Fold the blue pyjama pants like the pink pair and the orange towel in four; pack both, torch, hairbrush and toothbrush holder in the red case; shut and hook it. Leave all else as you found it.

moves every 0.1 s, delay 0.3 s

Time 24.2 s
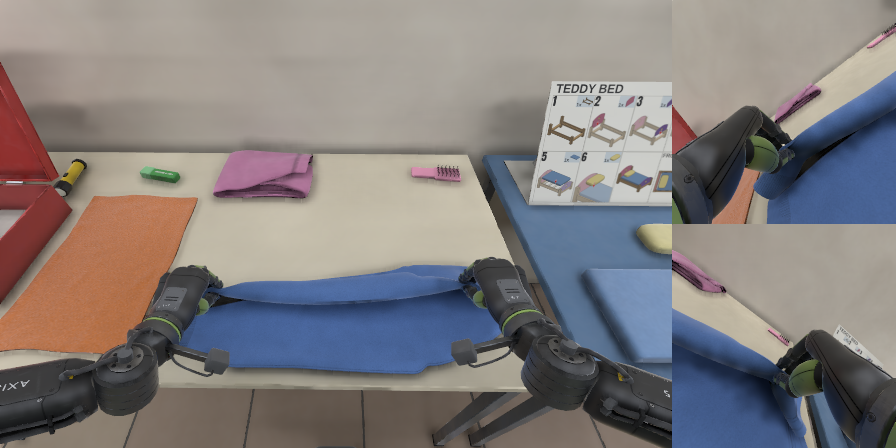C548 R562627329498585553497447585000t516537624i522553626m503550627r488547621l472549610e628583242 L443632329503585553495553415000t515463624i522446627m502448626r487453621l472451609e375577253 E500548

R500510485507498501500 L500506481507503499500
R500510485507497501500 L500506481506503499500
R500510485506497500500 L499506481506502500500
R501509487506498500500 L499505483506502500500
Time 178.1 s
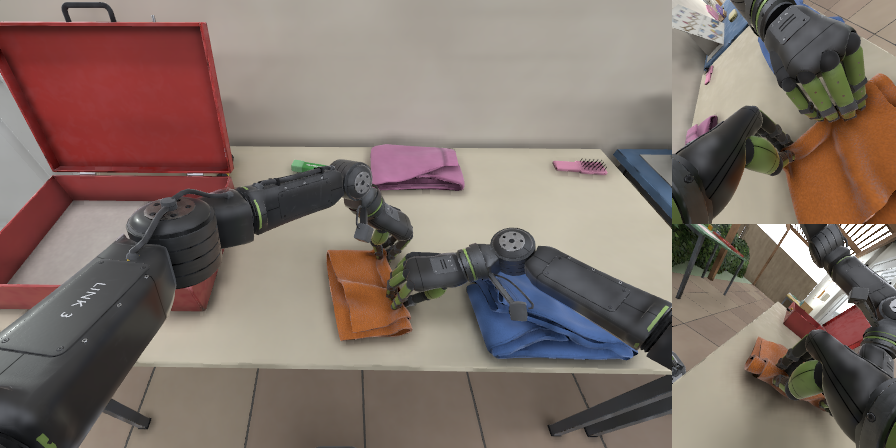C548 R532642325454589497412454494003t516534624i522552626m502552627r487547622l472549609e613590271 L529642356491600499401491493002t516466624i522449626m504449627r487453622l473451610e455573309 E500548

R499499499
hold
R499497499 L499498499
R497490499500500499500 L497490499
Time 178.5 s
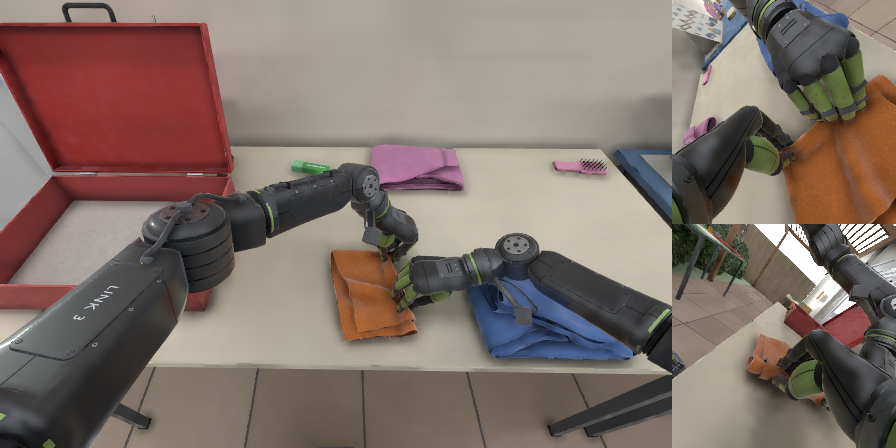C548 R534644325453588497412453493003t516534624i522552626m502552627r487547622l472549609e614590270 L531643356490600500401490493002t516466624i522449626m504449627r487453622l473451610e459574308 E500548

R494480499500500497500 L494481499500500499500
R489468499500500496500 L489470499500499498500
R485460499500500495500 L485463499500499498500
R482458500500500494500 L482460500500500498500
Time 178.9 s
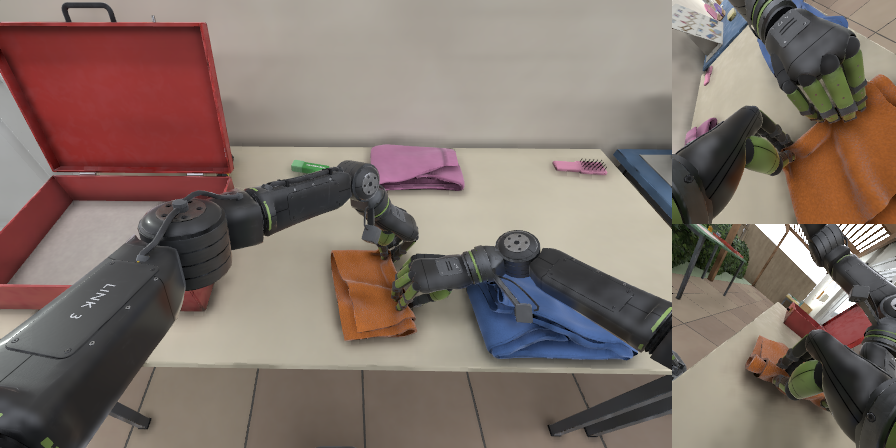C548 R534642325453588497412453493003t516534624i522552626m502552627r487547622l472549609e614589270 L531642356490600500401490493002t516466624i522449626m504449627r487453622l473451610e458573308 E500548

R480459500500501494500e500480516 L480461501499501498500e478480504
R477460501500501495500e496480519 L478462502499502499500
R475460503500501495500 L477463504500502499500
R472462504500501494500 L475464505500501498500
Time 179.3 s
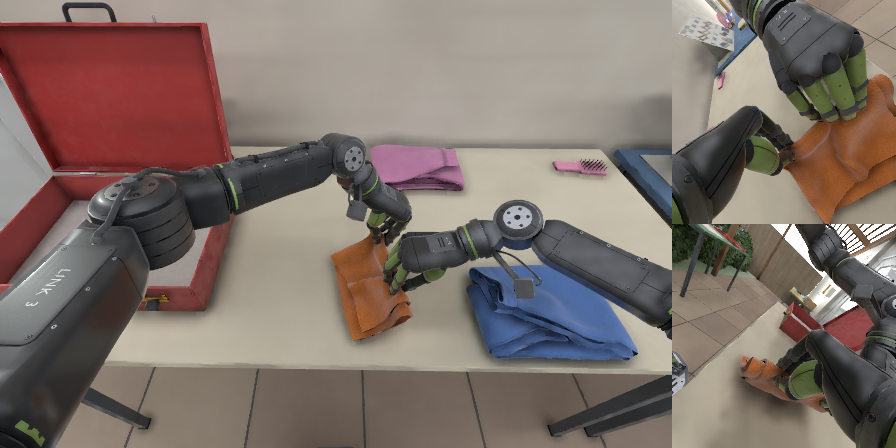C548 R528625326462592497408461494003t516533624i522552626m502552627r487547622l472549609e616583274 L525625356494600500400494493002t516466624i522449626m504449627r487453622l473451610e447567311 E500548

R470464504501502494500 L472466505500501498500
R468466504501502496500 L471468505
R468468505500502497500 L470470506500502499500
R466469506 L468471506
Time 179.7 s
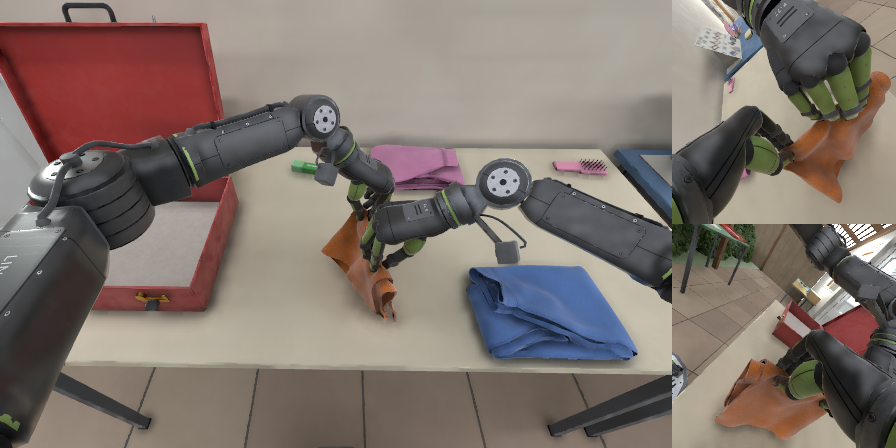C548 R519611327468595498405468495003t516533624i522551626m502551627r487547622l472549609e613575283 L517612358496600500400496495002t516466624i522449626m504449627r487453622l473451610e437559311 E500548

R464469506500501498500e472483526 L466472507499501499500e482487497
R462472507e470481525 L464473508499501499500e483488496
R461475507500502499500 L462477508500502499500e484492496
R461482506500502499500 L462483507500502499500e484496495
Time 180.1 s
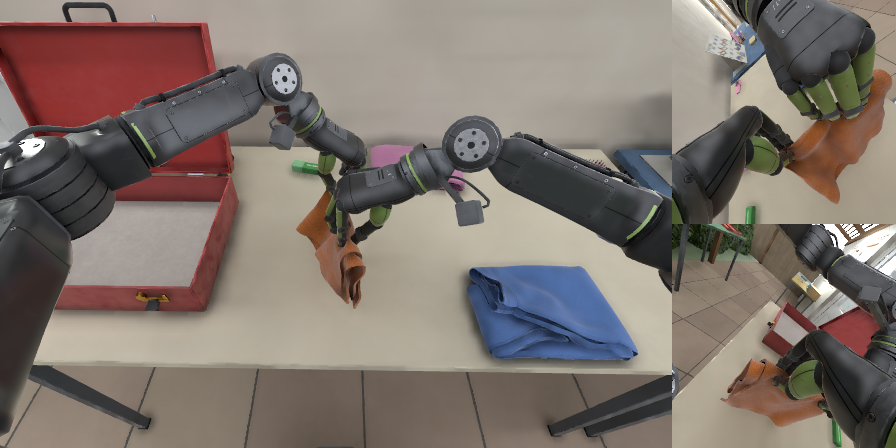C548 R504596330473596499404473497003t515533624i522551626m502551627r487547622l472549609e604568294 L502597361498600500400498497002t516466624i522449626m504449627r487453622l473451610e428554310 E500548

R460488506 L461489506500501499500e485498496
R460493506501501499500 L461494506e486499496
R459496505501502500500 L461496506500501500500e488500494
R458497504 L460497505e489500495
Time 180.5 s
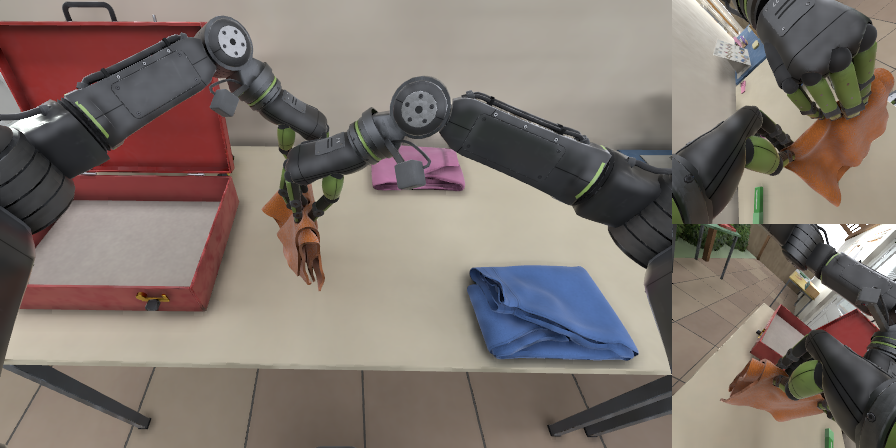C548 R489587333475597499403475499003t515533624i522551626m502551627r487547622l472549609e591561304 L488589364499600500400499499002t516466624i522449626m504449627r487453622l473451610e420550308 E500548

R458498504500501500500 L459497504500501500500e490499495
R458497504500501500500 L458497504500501500500e491497496
R457497504 L458498504500501501500
R461499503501501500500 L462498503500501501500
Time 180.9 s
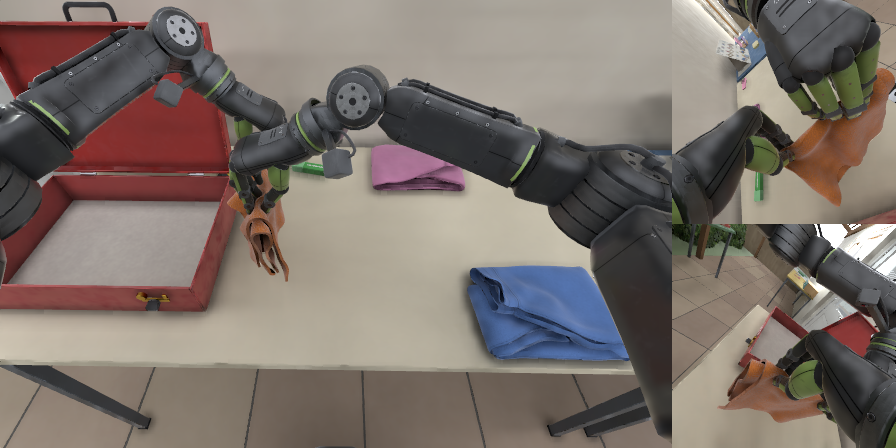C548 R471585336476597500403476501003t515533624i522551626m502551627r487547622l472549609e575558310 L471588367500600500400500500002t516466624i522449626m504449627r487453622l473451610e414550305 E500548

R466499502501502501500 L467498503
R475499501e474491500 L476499502500501500500
R483499501e482489499 L484499500
R493498500e489492500 L492498499
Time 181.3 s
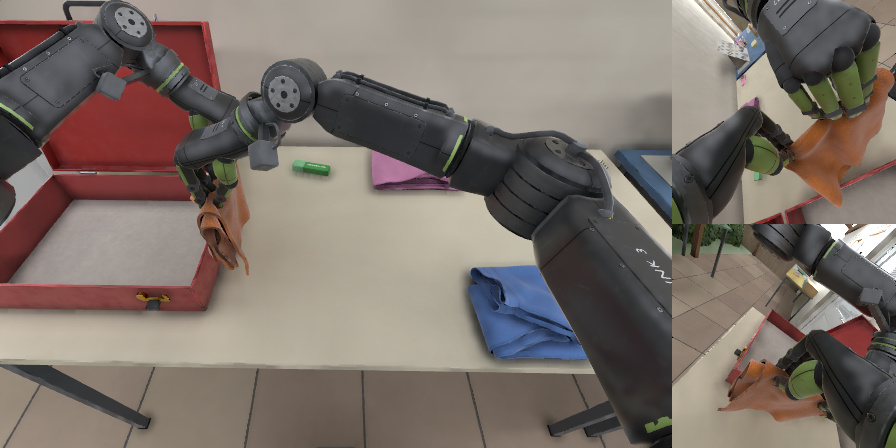C548 R451585338477597500403477502003t515533624i522551626m502551627r487547622l472549609e557555312 L451587369500600500400500502002t516466624i522449626m504449627r487453622l473451610e409549302 E500548

R499498499500500500500e494497500
Re496502500
hold
hold
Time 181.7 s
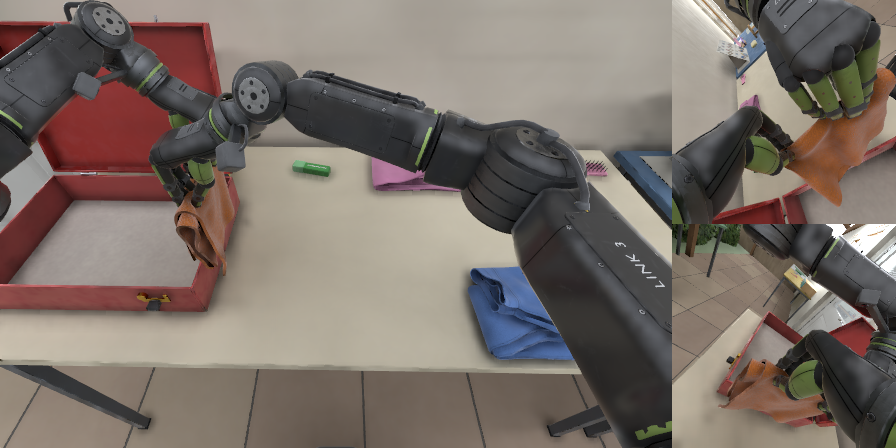C548 R445585339476597501403476503003t515533624i522551626m502551627r487547622l472549609e549552312 L445587370501600500400501503002t516466624i522449626m504449627r487453622l473451610e409548302 E500548

hold
hold
R502499498 L502499498
R504499498 L503499498
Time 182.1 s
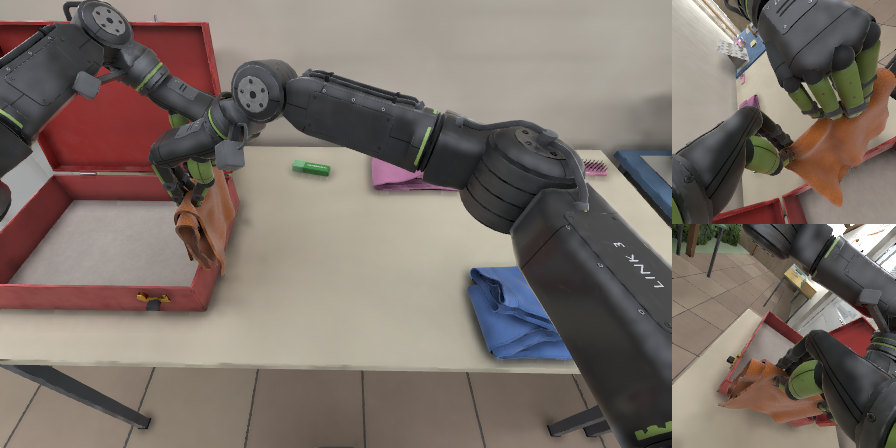C548 R444585339476597501403476503003t515533624i522551626m502551627r487547622l472549609e549552312 L445587370501600500400501503002t516466624i522449626m504449627r487453622l473451610e409549302 E500548

hold
L502498498
hold
hold
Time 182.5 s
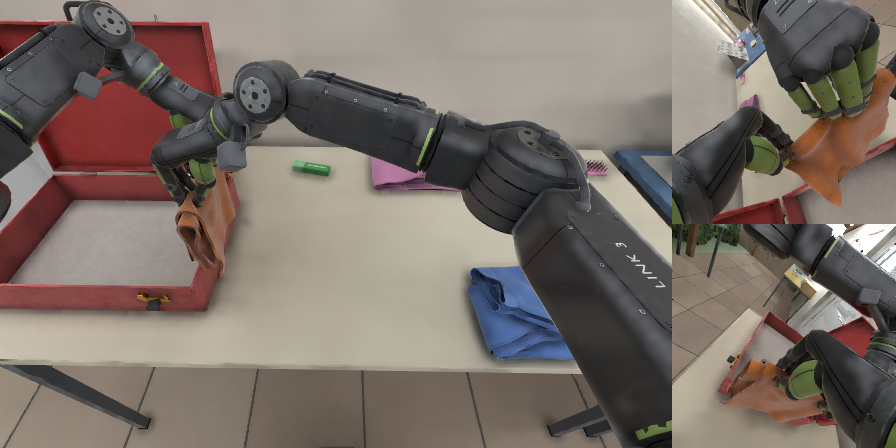C548 R445585339476597501403476503003t515533624i522551626m502551627r487547622l472549609e550552312 L445587370501600500400501503002t516466624i522449626m504449627r487453622l473451610e409549302 E500548

hold
R501498498
hold
hold
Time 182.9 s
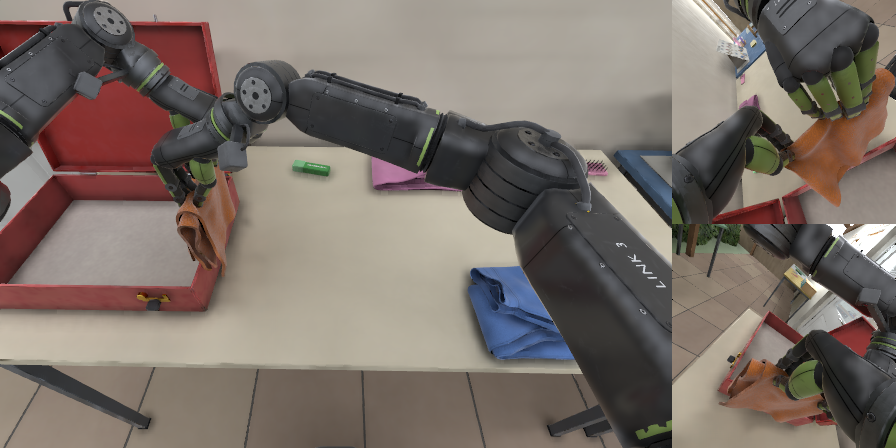C548 R445585339476597501403476503003t515533624i522551626m502551627r487547622l472549609e550552312 L445587370501600500400501503002t516466624i522449626m504449627r487453622l473451610e408549302 E500548

hold
hold
B500502500
B500506500
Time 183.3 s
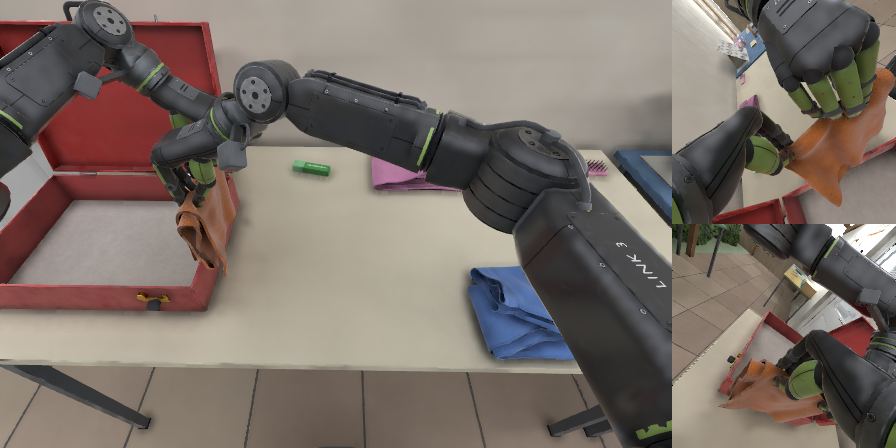C548 R445585339476597501403476503003t515533624i522551626m502551627r487547622l472549609e550552312 L445587370501600500400501503002t516466624i522449626m504449627r487453622l473451610e408549302 E500548

B500512500
B501518500
B501524500
B501529500
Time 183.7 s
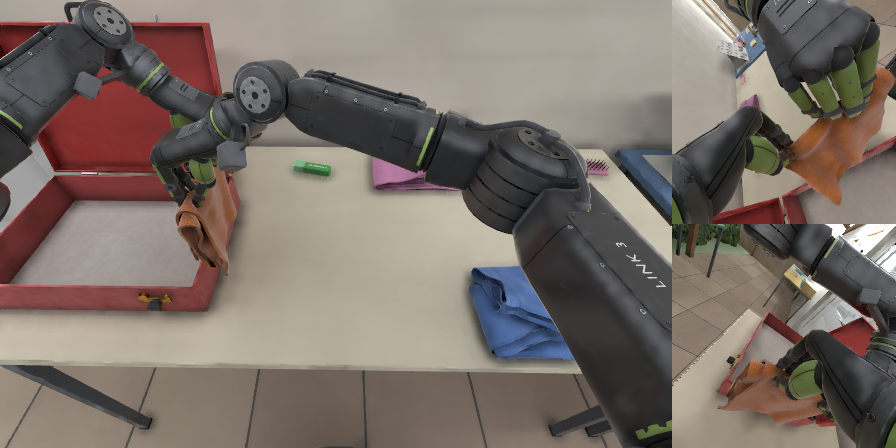C548 R445585339476597501403476503003t515533624i522551626m502551627r487547622l472549609e549552312 L445587370500600500400500503002t516466624i522449626m504449627r487453622l473451610e408549302 E500548

B501535500
B502540500
B502544500
B502547500
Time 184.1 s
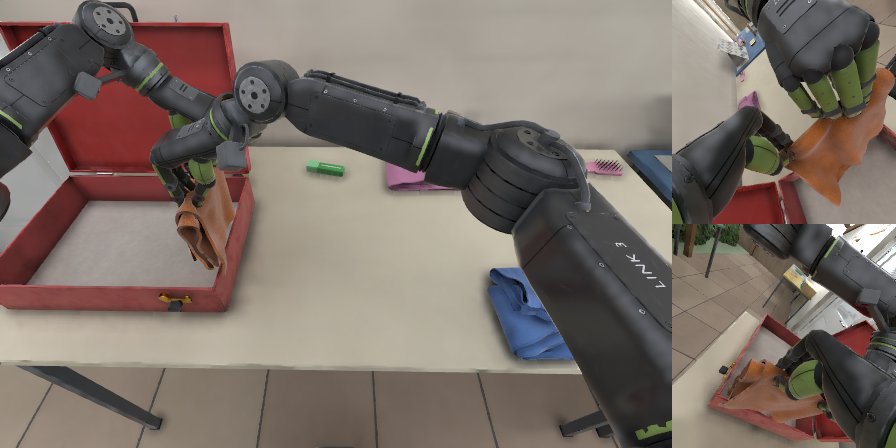C548 R445585339476597501403476503003t515533624i522551626m502551627r487547622l472549609e551552312 L445587370500600500400500503002t516466624i522449626m504449627r487453622l473451610e410549302 E500548

B502551500
B502555500
B503557500
B503559500
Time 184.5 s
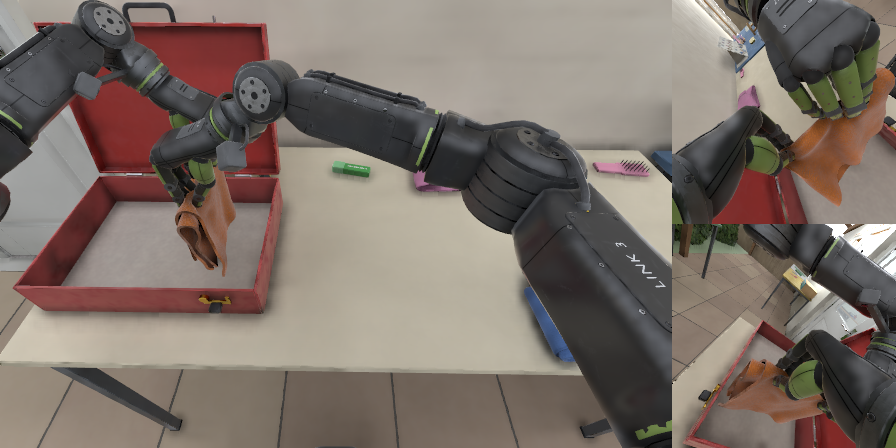C548 R445585339476597501403476503003t515533624i522551626m502551627r487547622l472549609e552552312 L445587370500600500400500503002t516466624i522449626m504449627r487453622l473451610e411549302 E500548

L501499499 B502561500
B502562499
B503562499
B503561500
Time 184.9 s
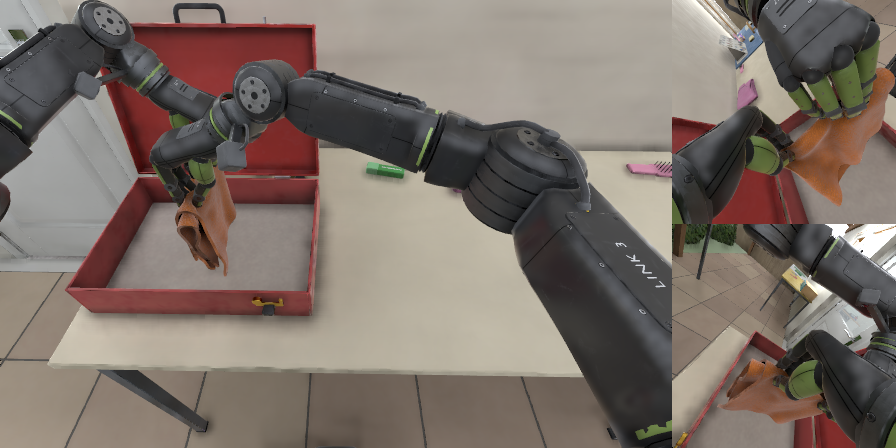C548 R445585339476597501403476503003t515533624i522551626m502551627r487547622l472549609e553552312 L445587370501600500400501503002t516466624i522449626m504449627r487453622l473451610e412549302 E500548

B502560500
B502559500
B502557500
B502555500
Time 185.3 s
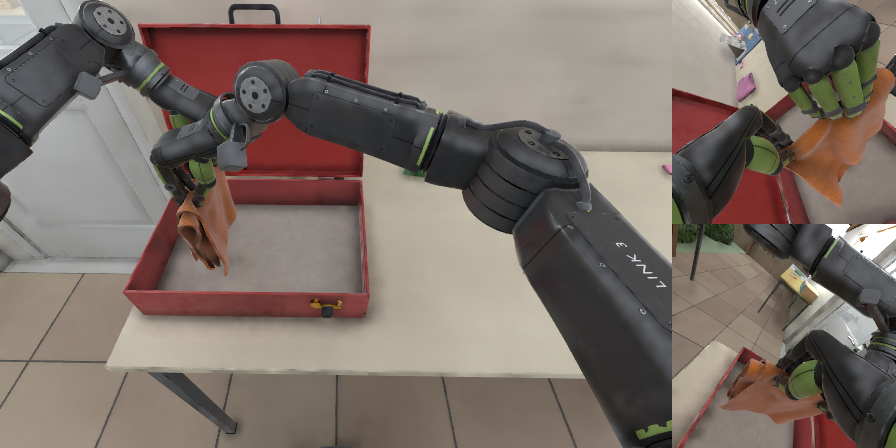C548 R445585339476597501403476503003t515533624i522551626m502551627r487547622l472549609e550552312 L445587370501600500400501503002t516466624i522449626m504449627r487453622l473451610e409549302 E500548

B502552500
B502548500
B502543500
B502539500
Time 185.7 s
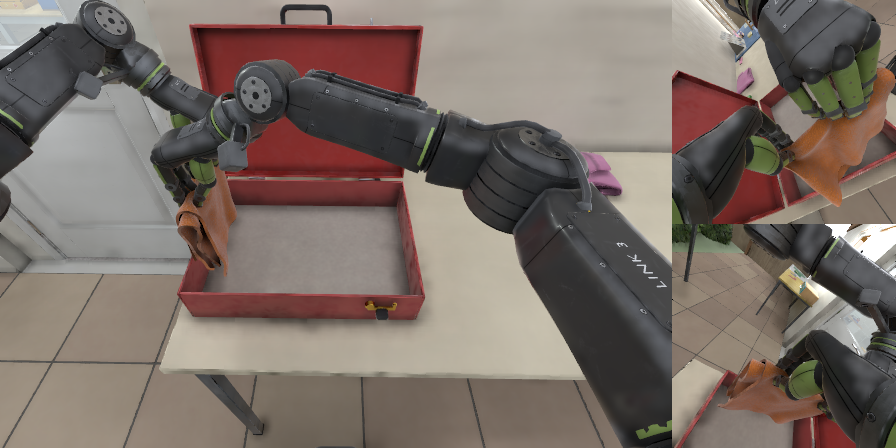C548 R445585339476597501403476503003t515533624i522551626m502551627r487547622l472549609e550552312 L445587370501600500400501503002t516466624i522449626m504449627r487453622l473451610e409549302 E500548

B502534500
B501529500
B501524500
B501518500
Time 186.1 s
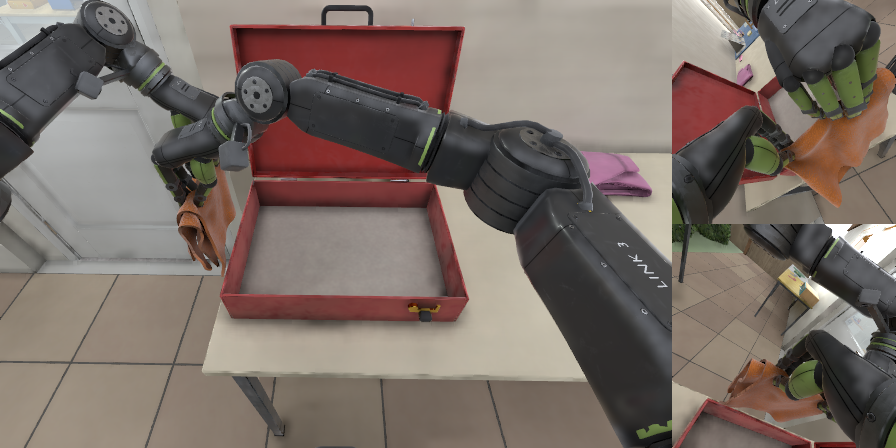C548 R446585339476597501403476503003t515533624i522551626m502551627r487547622l472549609e553552312 L446587370501600500400501503002t516466624i522449626m504449627r487453622l473451610e411549302 E500548

B500512500
B500506500
hold
hold
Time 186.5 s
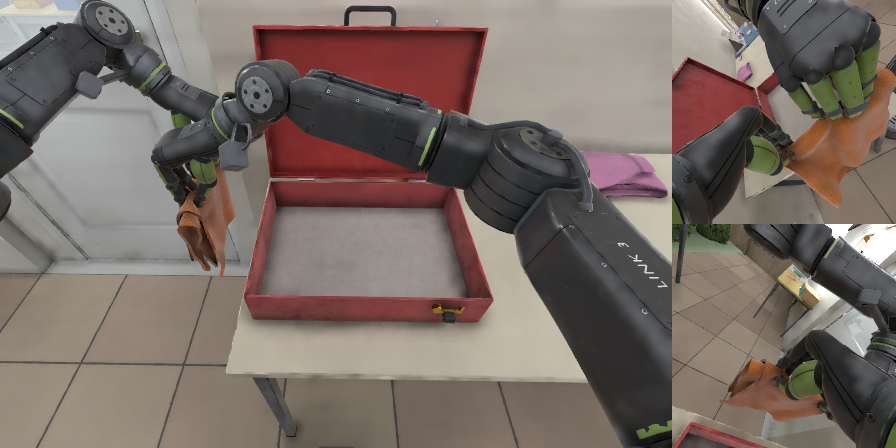C548 R446585339476597501403476503003t515533624i522551626m502551627r487547622l472549609e551552312 L446587370501600500400501503002t516466624i522449626m504449627r487453622l473451610e409549302 E500548

hold
hold
hold
hold
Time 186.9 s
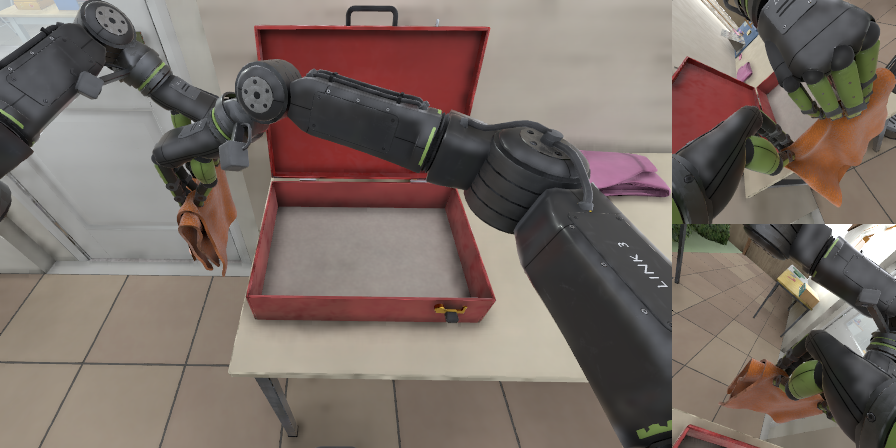C548 R445585339476597501403476503003t515533624i522551626m502551627r487547622l472549609e550552312 L446587370500600500400500503002t516466624i522449626m504449627r487453622l473451610e408549302 E500548

hold
hold
hold
hold
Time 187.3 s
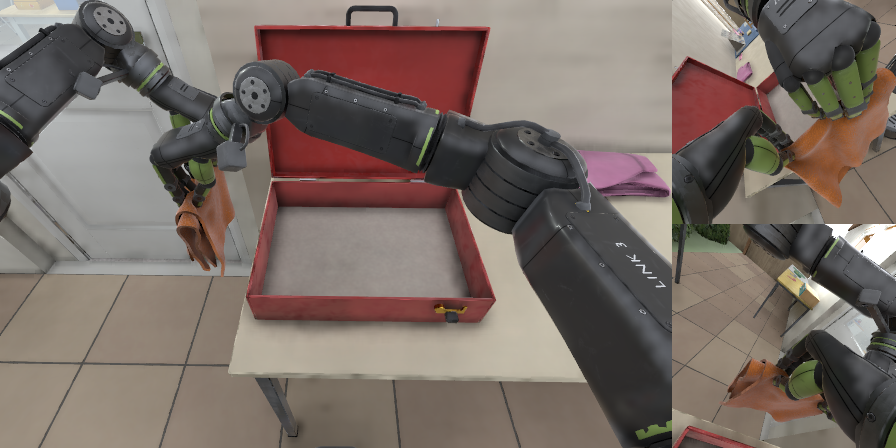C548 R445585339476597501403476503003t515533624i522551626m502551627r487547622l472549609e550552312 L445587370501600500400501503002t516466624i522449626m504449627r487453622l473451610e409549302 E500548

hold
hold
hold
hold
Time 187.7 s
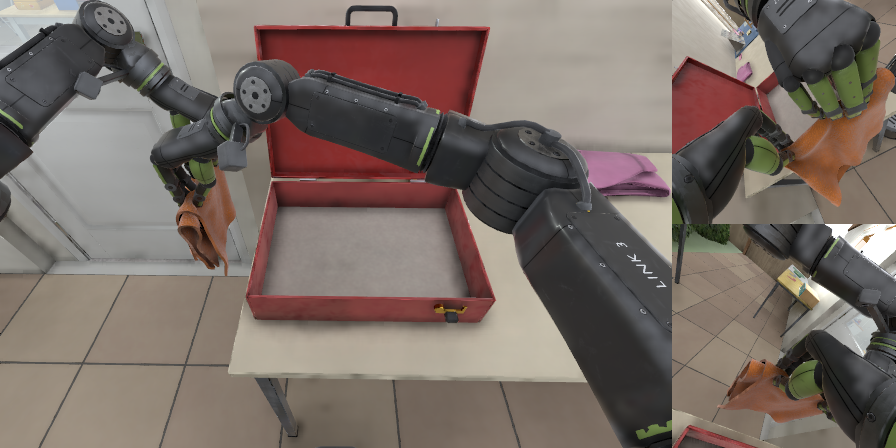C548 R445585339476597501403476503003t515533624i522551626m502551627r487547622l472549609e550552312 L445587370500600500400501503002t516466624i522449626m504449627r487453622l473451610e408549302 E500548

hold
hold
hold
hold
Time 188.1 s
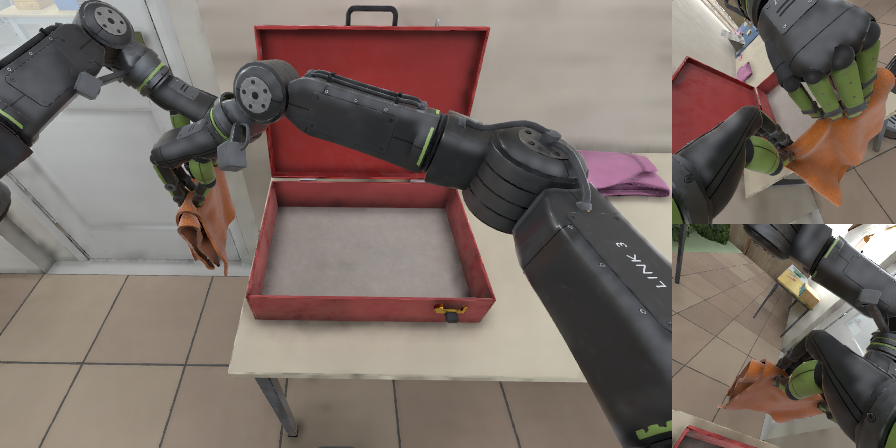C548 R445585339476597501403476503003t515533624i522551626m502551627r487547622l472549609e550552312 L445587370501600500400501503002t516466624i522449626m504449627r487453622l473451610e408549302 E500548

R500505500e499500499 L500505499
R500513501e497499500 L500512500
R500521502 L499520502
R500526503 L500526503
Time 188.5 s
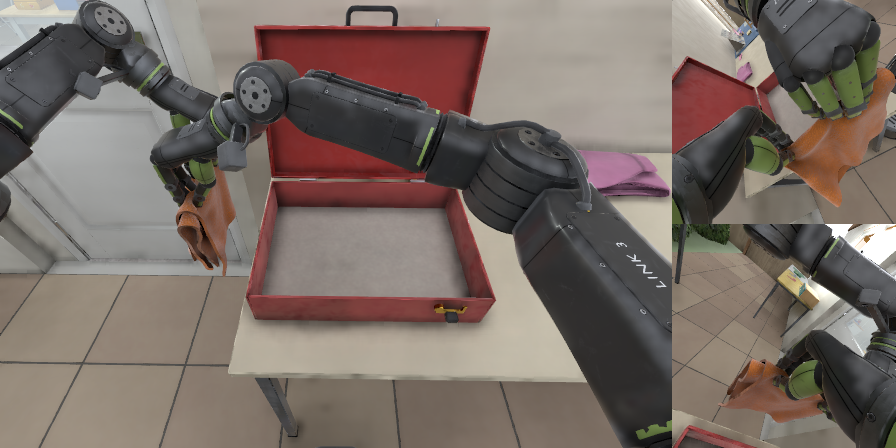C548 R445585339476597501403476503003t515533624i522551626m502551627r487547622l472549609e550552312 L445587370501600500400501503002t516466624i522449626m504449627r487453622l473451610e408549302 E500548

R501529503 L502528502
R503530502 L504528502
R506530502 L505528502
R509529502 L508527501
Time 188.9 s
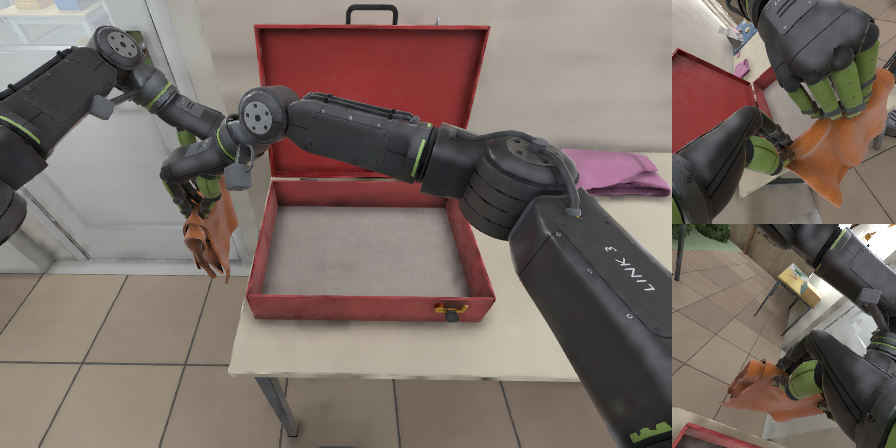C548 R444595341476597500403476503003t515533624i522551626m502551627r487547622l472549609e549555312 L445597371500600499400500503002t516466624i522449626m504449627r487453622l473451610e410553303 E500548

R512526502 L511524501
R514523501500500501500 L514520500501501500500e511507504
R519519500 L520517499
R525517499500501502500 L525514499
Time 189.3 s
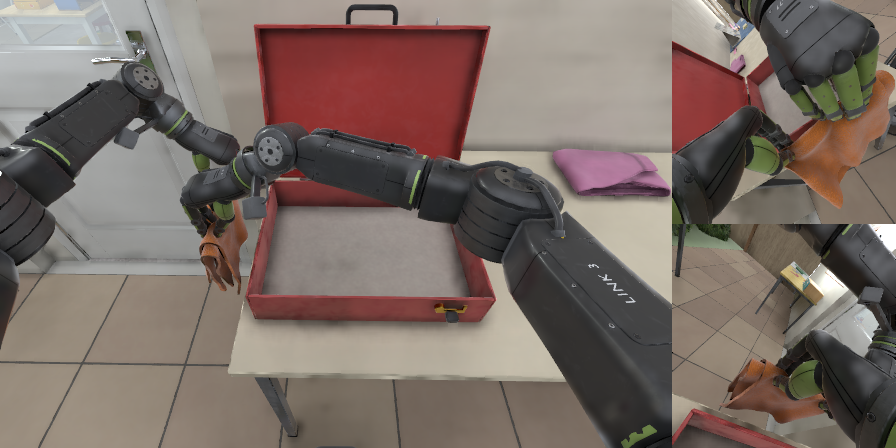C548 R447608342476597500403476503003t515533624i522551626m502551627r487547622l472549609e550563311 L447609373500600499400500503002t516466624i522449626m504449627r487453622l473451610e413559303 E500548

R529515499 L528513499
R531514499500500502500 L531512498
R530513499500500502500 L530511498
R529513499500500502500 L529511498
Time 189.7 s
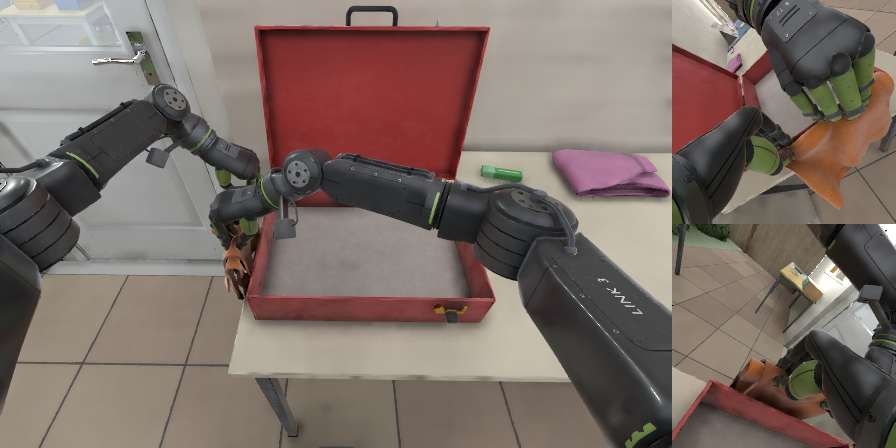C548 R455618342474596501404474503003t515533624i522551626m502551627r487547622l472549609e557571309 L456618373500600500400500503002t516466624i522449626m504449627r487453622l473451610e417563305 E500548

R529512499500500502500 L528512498
R530514498e524511491 L529513498
R529515498500500502500e522511491 L528516498500500501500
R527515499500500503500e520513489 L526515498500500502500
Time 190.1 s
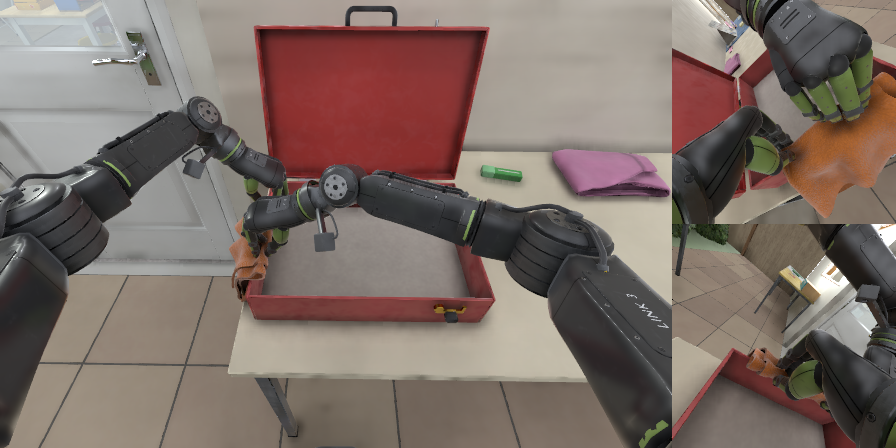C548 R467623343470596501405470503003t515533624i522551626m502551627r487547622l472549609e568577307 L468623374500600500400500503002t516466624i522448626m504449627r487453622l473451610e422566307 E500548

R523514499500500503500e516514488 L523514498500500503500
R520512499500500503500e512513489 L520512498501500503500
R515510498e508510492 L515509498501500502500
R510507499500500501500e505507495 L509506498
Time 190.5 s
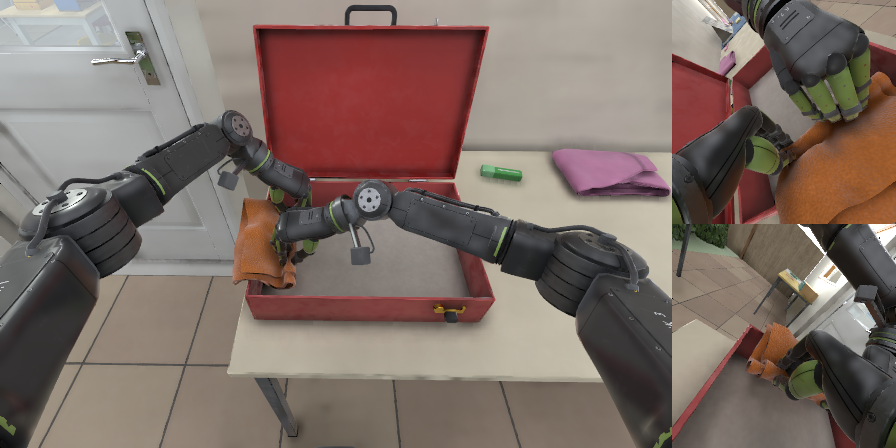C548 R479630342467594501406467503003t515533624i522551626m502551627r487547622l472549609e578582302 L479630373498600500400498503002t516466624i522449626m504449627r487453622l473451610e430569308 E500548

R504503499 L505502498
R501500499
L500498498500500501500
R500499499
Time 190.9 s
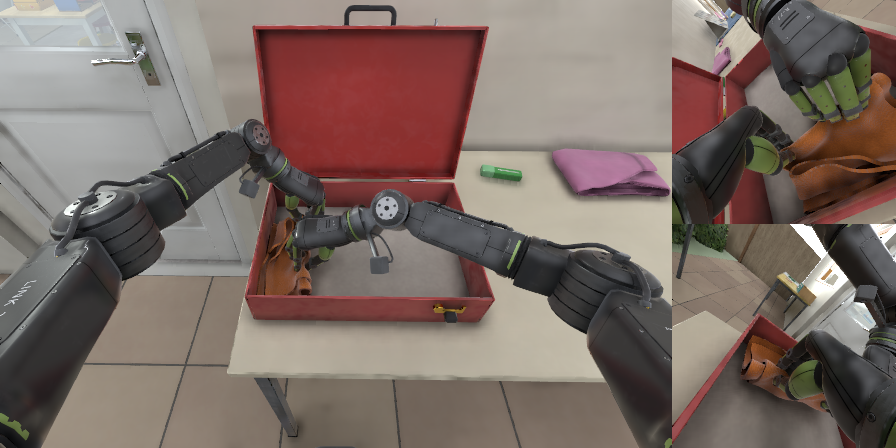C548 R485634342464593501407464503003t515533624i522551626m502551627r487547622l472549609e583586298 L485634373495600500400495503002t516466624i522449626m504449627r487453622l473451610e436571309 E500548

hold
hold
hold
R499499499 L499499499
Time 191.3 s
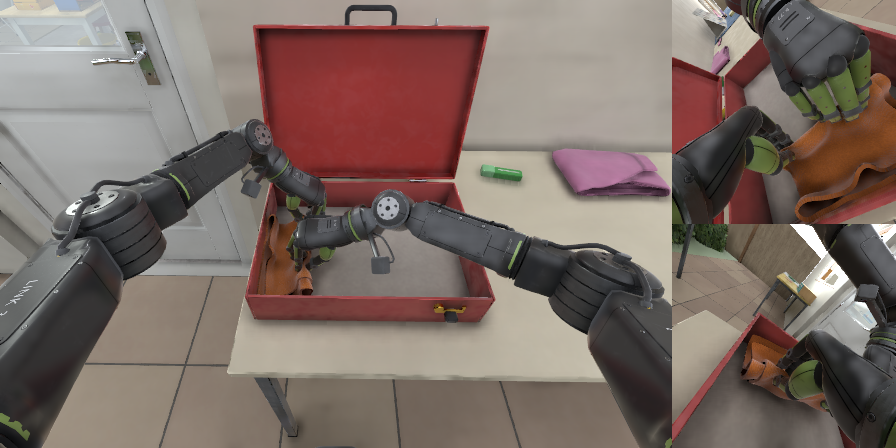C548 R485634342465593501407465503003t515533624i522551626m502551627r487547622l472549609e583586298 L485634373494600500400494503002t516466624i522449626m504449627r487453622l473451610e437571309 E500548

R498499499
hold
L500498498
hold
hold
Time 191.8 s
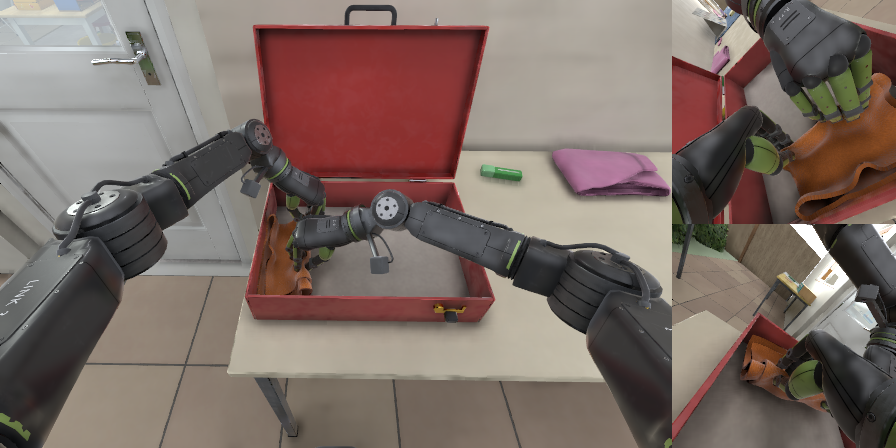C548 R484634342464593501407464503003t515533624i522551626m502551627r487547622l472549609e583586298 L485634373494600500400495503002t516466624i522449626m504449627r487453622l473451610e437571309 E500548

R504501499500500501500 L503501498
R509503499500500502500 L507503498
R514507499501500502500 L513506498
R518509498501500502500 L517508498500499501500
R520510498500500502500 L519508497500500502500
R519509499500500502500 L518507497501500502500
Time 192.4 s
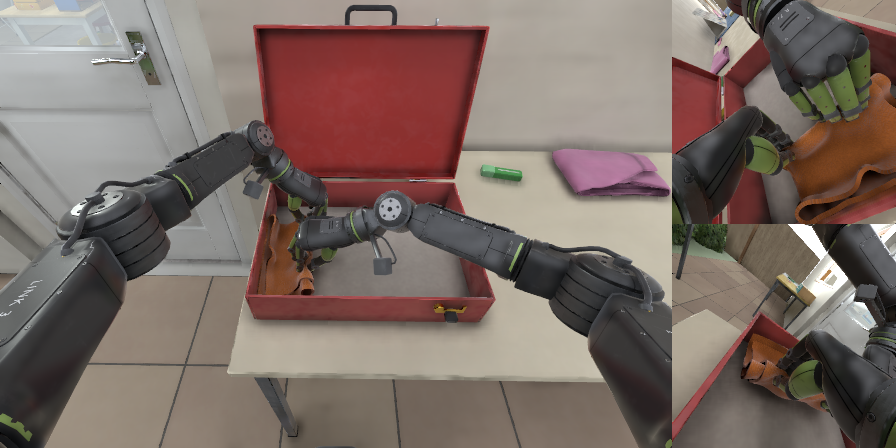C548 R486635342463593501407463503003t515533624i522551626m502551627r487547622l472549609e584587297 L486635373495600500400495503002t516466624i522449626m504449627r487453622l473451610e439571309 E500548

R517508499500500502500 L516506498
R514507499 L513506498500500501500
R510505499500500501500 L511504498500500501500
R507503499 L507501498
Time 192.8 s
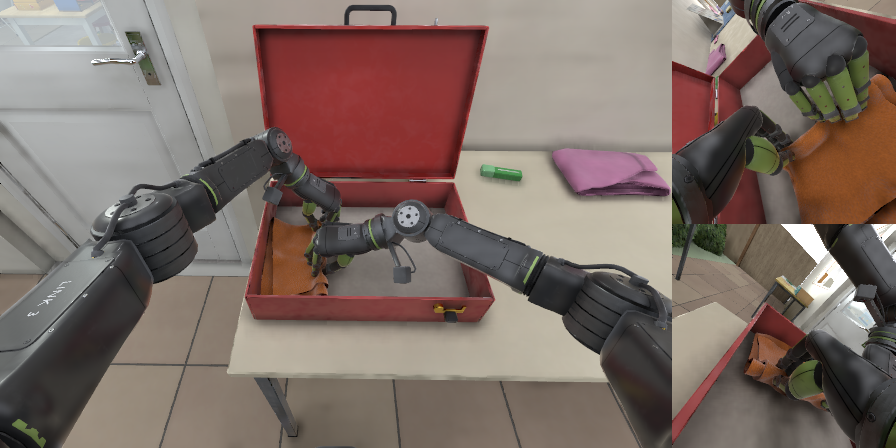C548 R494639342460592502408460503003t515533624i522551626m502552627r487547622l472549609e588591293 L494639373493600500400493503002t516466624i522449626m504449627r487453622l473451610e447572309 E500548

R504502498 L503499497
L500499497
R499499499
hold
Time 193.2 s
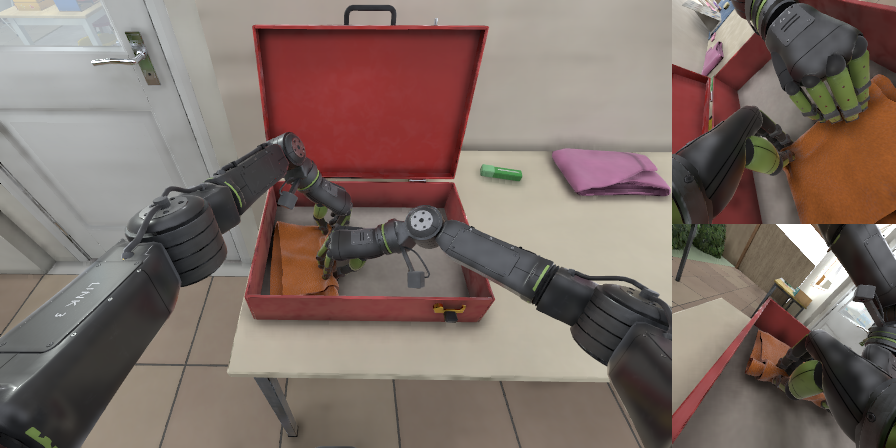C548 R498642342459591501409459503003t515533624i522551626m502552627r487547622l472549609e590593290 L498641373492600500400492503002t516466624i522449626m504449627r487453622l473451610e456573309 E500548

hold
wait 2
L498498498
hold
hold
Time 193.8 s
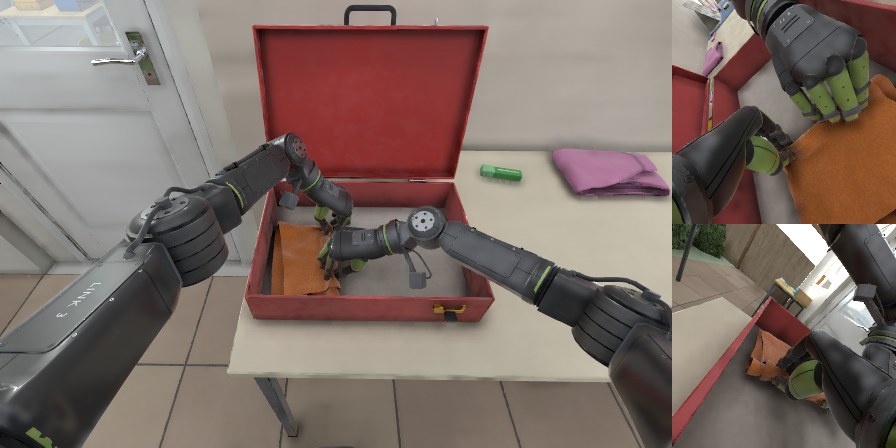C548 R499642342459591501409459503003t515533624i522551626m502552627r487547622l472549609e591593290 L499641373492600500400492503002t516466624i522449626m504449627r487453622l473451610e456573309 E500548

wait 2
Rt505540479i497476488m503486492r500502500l500502500 Lt504460479i496524488m501514492r500498500l499498500
Rt502522491i498492495m502499496r500508500l499509501 Lt502478490i498508495m500501496r500492500l498489501
Rt500500499i500512500m501513500r499517500l499520501 Lt499501499i499488501m500487499r499482500l498483501
Rt500490500i500517500m501516498r500519500l500520500 Lt499511500i499483500m500483498r500480500l500483500
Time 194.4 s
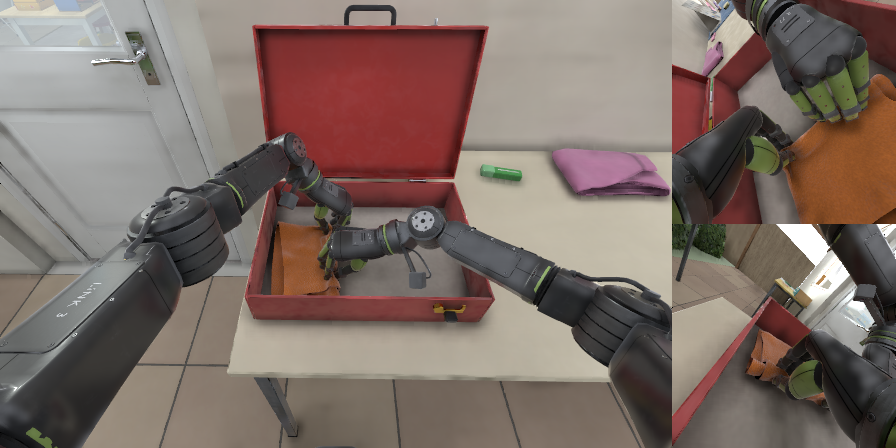C548 R499642342459591501409459503003t515533624i522551626m502552627r487547622l472549609e591593290 L499641373492600500400492503002t516466624i522449626m504449627r487453622l473451610e456573309 E500548

Rt500488501i500516499m501514499l501513499 Lt499513501i499483499m501485499
Rt500489501r501507500 Lt500511501i500490498m500491499l501493499
Rt500497500i500503499m500502500 Lt500503500i500497499m500498500l501496499
Ri500499500 Li500501500
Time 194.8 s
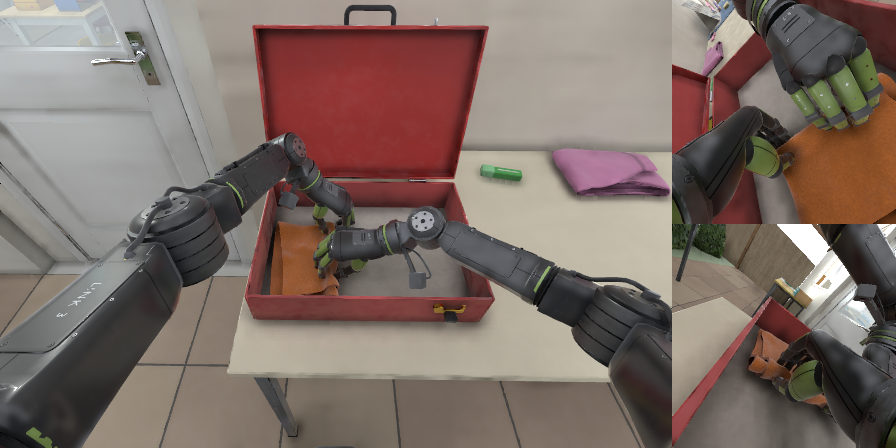C548 R499642342459591501409459503015t515532624i521562626m504563626r487563622l471567610e591593290 L499641373491600500400491503014t515467623i521438627m504438626r487437622l471435610e456573309 E500548

Ri500498500
Rt500501500
Lt500496500r500504500l500504500
R500498499 L500498497t501492499i500503500m500502500
Lt501491498i500504499r500504500l500504500
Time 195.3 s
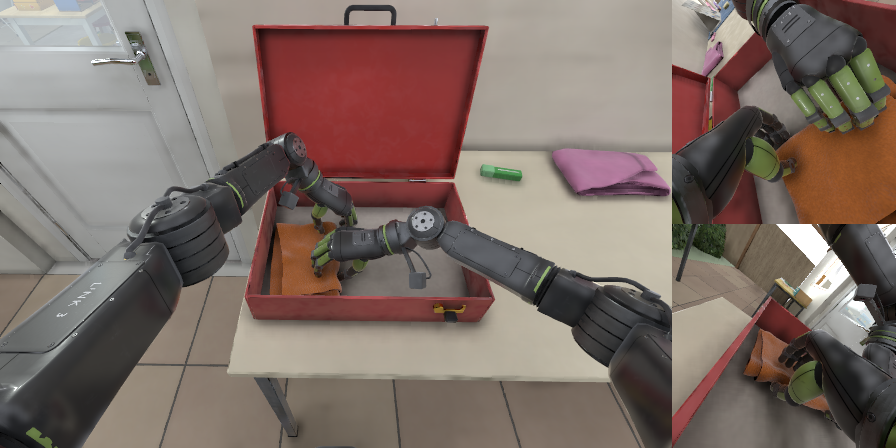C548 R499642342459591501409459503031t515524624i521570625m504570625r488570622l472571609e591593290 L499641373491600500400491503031t515476624i521430625m504430625r487430622l472428609e456573309 E500548

R501497499 L500497497t500494499m500502500r500503500l500503500
L500497497t500499500i500501500
R501497499 L500497497t500502501r500502500
L500497498m500501500l500502500
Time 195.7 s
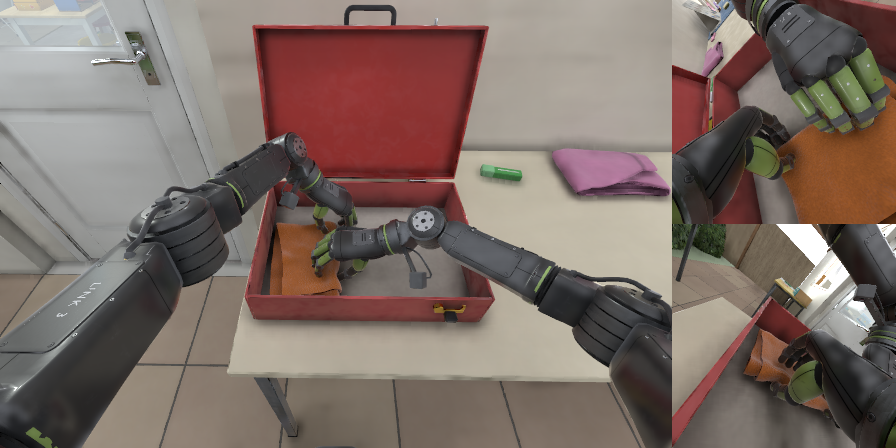C548 R499642342459591501409459503030t515524624i521570625m504570625r488570622l472571609e591593290 L499641373492600500400492503022t516470623i521432625m504432625r487434622l472432609e456573309 E500548

R501498499 L500497498r500502500
R500498499
hold
Lt499506501i500497500m500497500r500492500l500492500
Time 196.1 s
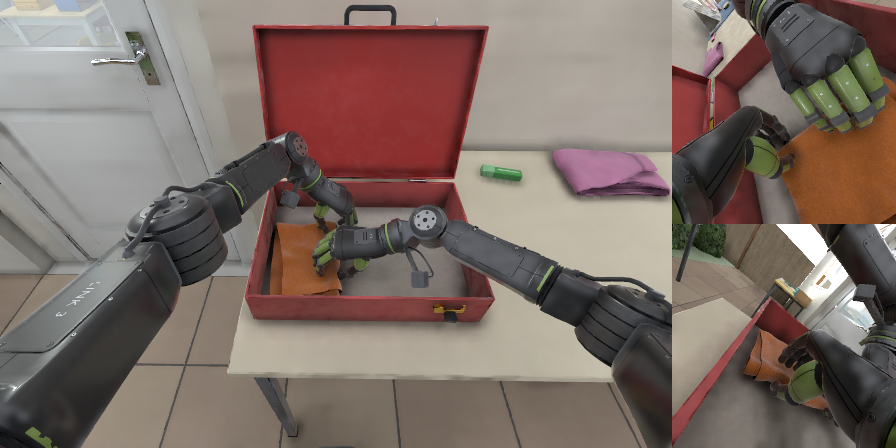C548 R500641342459591501409459503030t515524624i521570625m504570625r488570622l472571609e591593290 L500640373491600500400491503021t516469624i521433625m504433625r487437622l472435609e456572309 E500548

hold
L499498497
Lt500502500
hold
R501495499e501495502 L499495497
